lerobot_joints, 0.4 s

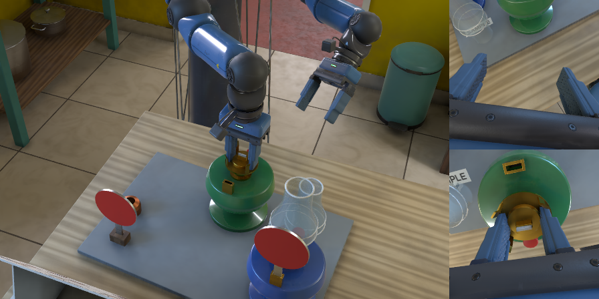R joints -7 35 70 0 -105 -130, 629 -150 180, 0 0 -100, -69 -72 0, 42. L joints -2 0 107 39 -78 103, 524 64 184, 40 -63 -66, -91 -27 -30, 94. Torso joints 832. Base. Camera 1480 -463 1040, -70 22 -68, 28 96 3
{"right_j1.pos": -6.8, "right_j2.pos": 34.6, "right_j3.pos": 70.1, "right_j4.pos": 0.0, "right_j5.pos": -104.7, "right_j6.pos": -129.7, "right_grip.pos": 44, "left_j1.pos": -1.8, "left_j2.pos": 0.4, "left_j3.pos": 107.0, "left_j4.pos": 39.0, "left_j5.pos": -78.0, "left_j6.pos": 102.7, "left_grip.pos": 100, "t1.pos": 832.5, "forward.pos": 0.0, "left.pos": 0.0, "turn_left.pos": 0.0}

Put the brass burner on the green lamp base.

{"right_j1.pos": -6.8, "right_j2.pos": 34.7, "right_j3.pos": 68.8, "right_j4.pos": 0.0, "right_j5.pos": -103.4, "right_j6.pos": -129.7, "right_grip.pos": 34, "left_j1.pos": -1.8, "left_j2.pos": 0.6, "left_j3.pos": 106.6, "left_j4.pos": 39.0, "left_j5.pos": -78.0, "left_j6.pos": 102.7, "left_grip.pos": 100, "t1.pos": 832.4, "forward.pos": 0.0, "left.pos": 0.0, "turn_left.pos": 0.0}
